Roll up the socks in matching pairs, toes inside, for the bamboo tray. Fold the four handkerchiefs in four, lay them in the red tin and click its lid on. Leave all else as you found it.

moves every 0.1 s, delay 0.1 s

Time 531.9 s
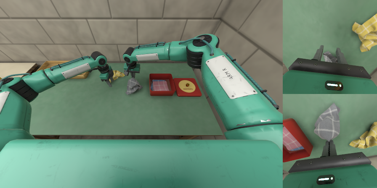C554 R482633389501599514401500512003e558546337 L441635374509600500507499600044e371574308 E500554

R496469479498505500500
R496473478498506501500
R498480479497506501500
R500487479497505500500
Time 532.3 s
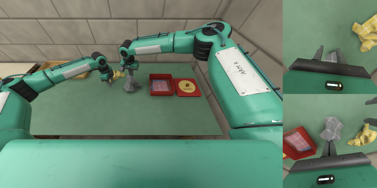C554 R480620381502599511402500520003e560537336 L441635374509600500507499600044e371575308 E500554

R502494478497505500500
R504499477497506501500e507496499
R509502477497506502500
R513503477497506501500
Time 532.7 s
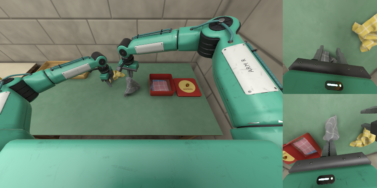C554 R481617372502600507404500528003e563534336 L441635374509600500507499600044e371575308 E500554

R515504476497506501500
R516504476497506501500
R516505476497506501500
R515506477497506501500e516499498
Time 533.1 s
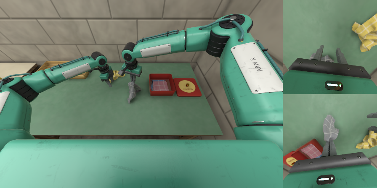C554 R485619364501600503406500535003e571533335 L441635374509600500507499600044e371575308 E500554

R515508478498506501500
R514510479499505500500
R515514479500505500500
R515517478500505500500
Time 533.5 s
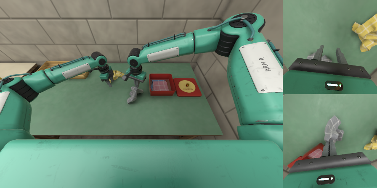C554 R492622354500600500410500544003e577532334 L441635374509600500507499600044e371575308 E500554

R516520478499505500500
R515521478500504500500
R515521480500504500500e507508500
R514520481500504500500e506508500
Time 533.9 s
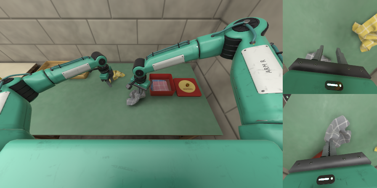C554 R498631345500600500413500550003e582535334 L441635374509600500507499600044e371575308 E500554

R513519483500504500500e506508500
R511517485500503500500e505508500
R509513488500503500500
R507509491
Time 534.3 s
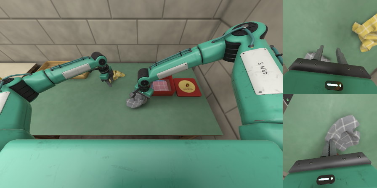C554 R503639338500600500416500555003e585538334 L441635374509600500507499600044e371575308 E500554

R504504495
hold
hold
hold
hold
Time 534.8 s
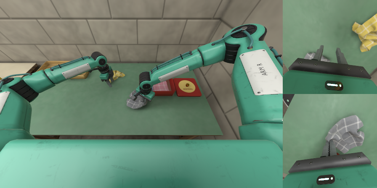C554 R505642336500600500417500556003e586539334 L441635374509600500507499600044e371575308 E500554

R501500497500498500500 L509500498500505500500
R501501494501496500500 L519500497500509500500
R502501492501494500500 L529501496499513500500
R502501492501492500500 L533501496499516500500
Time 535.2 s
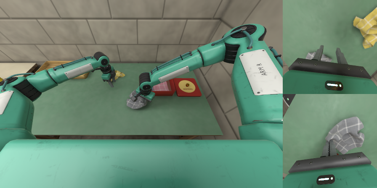C554 R505642335500600500415500553003e586539334 L446636374509600499516500599044e373575309 E500554

R502501491501491500500 L537501496500518500500
R502501490501491499500 L539501495500517499500
R502501491502492499500 L538502495500516499500
R501501492502492500500 L535503495500515500500e526501516
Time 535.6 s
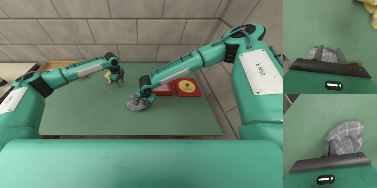C554 R506643331501600502409500542003e585539334 L461637372509599496540500592044e382577316 E500554

R501501492501493500500 L534504494500513500500
R502501493501494500500 L533505493499511499500
R502501494501495499500 L532507492499510499500
R501501494501495499500 L533508491500509499500
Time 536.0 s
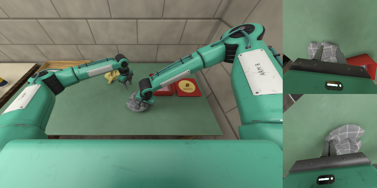C554 R506644328501600504405499533003e584539334 L475639370509599493556501583044e392578322 E500554

R500501494501495500500 L533509490500509499500
R500501494501496500500e498498501 L533510490499509499500
R501500495501496500500e496498500 L532510490499508499500
R501500495501496500500 L529510490500508499500
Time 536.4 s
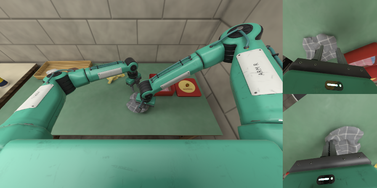C554 R506645327501600505404499527003e583539334 L487643367509599491566501575044e403582325 E500554

R501501495501496500500 L526510490500507499500
R500500496501497500500 L522508493500505499500
R500500497500498499500 L517507494500504499500
R500500497500498499500 L513504495500503500500
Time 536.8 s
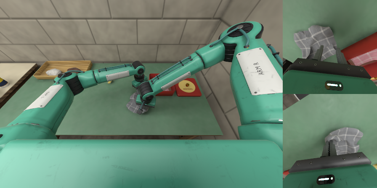C554 R506645325501600507402499521003e582538334 L499648364509599489573501568044e411585327 E500554

L506501497500502500500
hold
hold
hold
hold
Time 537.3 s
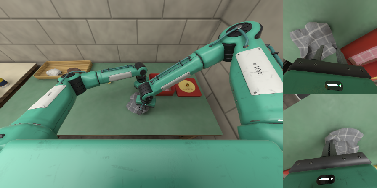C554 R506645325501600507402500520003e582538334 L502648363509599489575501566044e414586328 E500554

L499499499
R499500500
hold
hold
hold
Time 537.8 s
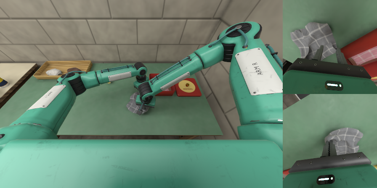C554 R506645325501600507402500520003e582538334 L501648363509599489575500566044e414586328 E500554

L502502497501499501497e503498501
L505505494502498501500
L508508492503498501500
L510510491503498502500
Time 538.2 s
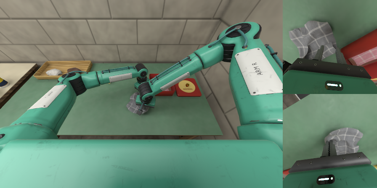C554 R506645325501600507402500520003e582538334 L503650362508599491574500567041e415586328 E500554

L509511491502498502500
L507512492501499501500
L505513494
R500499499 L503514495
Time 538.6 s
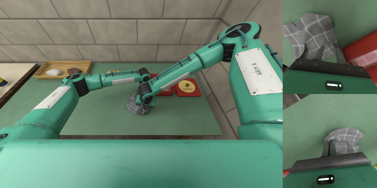C554 R506645325501600507402500520003e581538334 L506656359506600494573500569041e417588328 E500554

L502513497
L501511498
L500506498
hold
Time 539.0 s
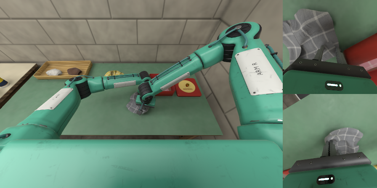C554 R506645325501600507402500520003e582538334 L507661358506600494573500569041e419591327 E500554

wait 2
L500500499
L500501499
L500502499
L500502499
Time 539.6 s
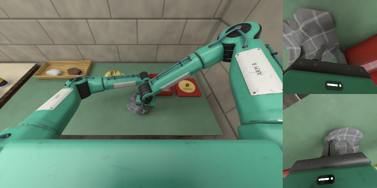C554 R506645325501600507402500520003e582538334 L507662358506600494573500569041e419592327 E500554

L501502499
L500503498
hold
L500502499500500500495
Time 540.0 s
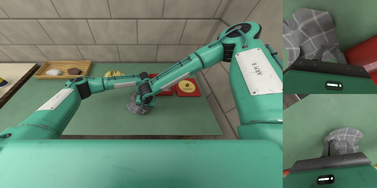C554 R506645325501600507402500520003e582538335 L507662358506600494573500569041e419592327 E500554

hold
hold
hold
L500502498500500500495
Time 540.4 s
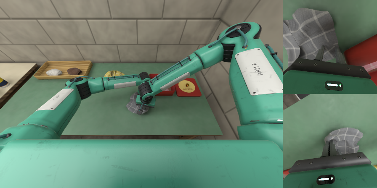C554 R506645325501600507402500520003e582538335 L507662358506600494573499569036e419592327 E500554

hold
L500502498500500500495
hold
L500502499500500500497
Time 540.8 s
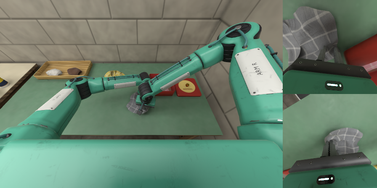C554 R506645325501600507402500520003e582538335 L507662358506600494572499569027e419592327 E500554

hold
L499501499500500500497
hold
L500502499500500500497
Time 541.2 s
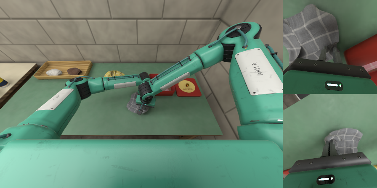C554 R506645325501600507402500520003e582538335 L507662358506600494573499569022e419592327 E500554

hold
L499502499499500501497
hold
L500502499500500500494
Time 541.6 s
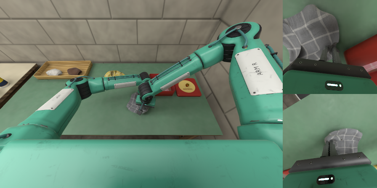C554 R506645325501600507402500520003e582538335 L507662358506600494573500569017e420592327 E500554

hold
L499502498500500500494
L499502498500500500494
hold
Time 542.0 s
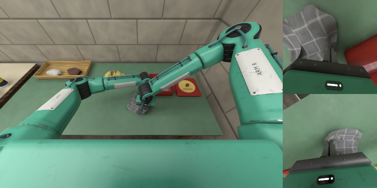C554 R506645325501600507402500520003e582538335 L507662358506600494573500569003e420592327 E500554

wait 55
R499497497 L499496498
R498494494 L498490498499501500500
R496491491 L497483499499502500500
R495489490 L496479499499502500500
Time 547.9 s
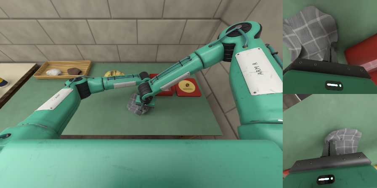C554 R506644324501600507402500520003e581537334 L507660357506600494573500568003e419591327 E500554

R494488490 L495477498499503499500
R494487489 L494476498499503499500
R493486489 L493476498499504500500
R491484489501500500500 L492475498499505500500
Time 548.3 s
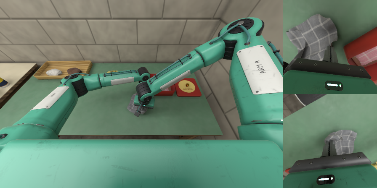C554 R503639320501600507402500520003e580535334 L505651357507599492576500566003e416587328 E500554

R489482489e489488499 L490473498499506500500
R488482489 L488472498500506499500
R486480489501500500500 L485471497499507499500
R485479489 L484470498499508500500
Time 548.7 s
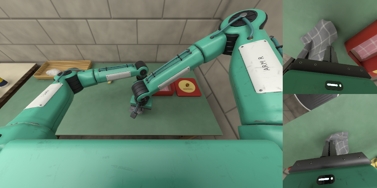C554 R499632316501600508402500520003e576530334 L501640356506599491581500559003e411582328 E500554

R485478488501500500500 L484470497499508500500e487482501
R486477489 L484470497499508500500
R486477489501500500500 L485469498499508499500
R487477490 L486469498499507499500
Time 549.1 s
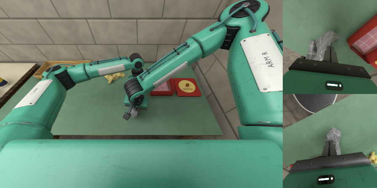C554 R493623312501600510402499520003e570524333 L494628355506599488587501549003e405575328 E500554

R488475490 L486468498499507500500
R488473490e492484495 L486466498499507500500
R488471490 L487464498499507499500
R488469490 L486463498499507499500
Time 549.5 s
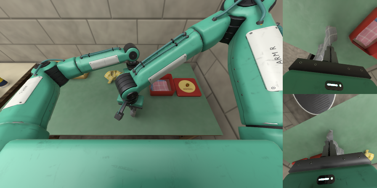C554 R488614309501599511402499520003e566518331 L489616355506599486591501541003e400569328 E500554

R489470491 L487465498499507500500
R490472492 L488468499499506500500
R492477493 L491474499500505500500e494485499
R495483494 L494481499500504500500
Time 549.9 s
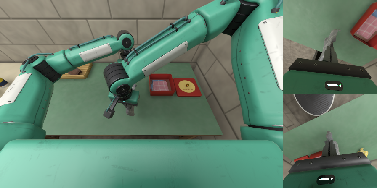C554 R483601306501599511402499520003e564512329 L482600353505598483595500530003e396563327 E500554

R497490496 L497489500
hold
R501500499 L501499501
hold
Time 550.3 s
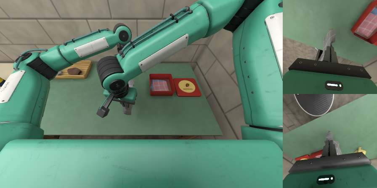C554 R481596305501599511402499520003e563509328 L480595353505598483596500526003e395559327 E500554

hold
hold
hold
hold
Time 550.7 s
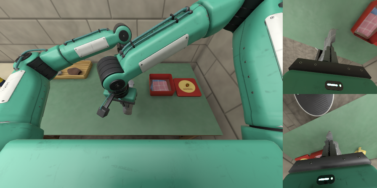C554 R481596305501599511402499520003e563509328 L480595353504598482596500527003e395559327 E500554

hold
hold
hold
hold
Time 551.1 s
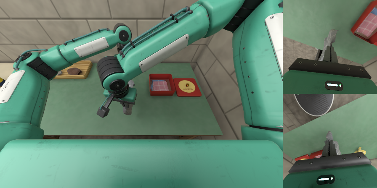C554 R481596305501599511402499520003e563509328 L480595353504598482596500527003e395559327 E500554

hold
hold
hold
hold
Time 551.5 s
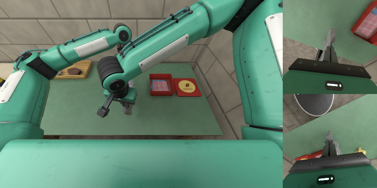C554 R481596305501599511402499520003e563509328 L480595353504598482596500527003e395559327 E500554

hold
hold
hold
hold
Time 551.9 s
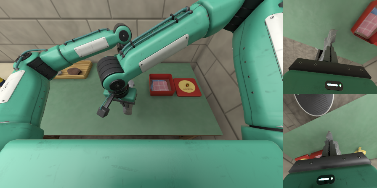C554 R481596305501599511402499520003e563509328 L480595353504598482596500527003e395559327 E500554

hold
R499500499 L499500501
R489500502499499500500 L489500504501501500500e493494497
R477500507499497500500 L477499508502502500500e482485492
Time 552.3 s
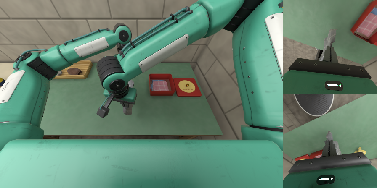C554 R481596305501599511402499520003e562509328 L480595353504598482596500526003e395559327 E500554

R464501511499496499500e471508502 L464499513502503500500e475487488
R456501514499496499500 L456499515502505500500e472495484
R453500515499495500500 L453499516502505500500
R457501514499495501500 L456500515503505501500
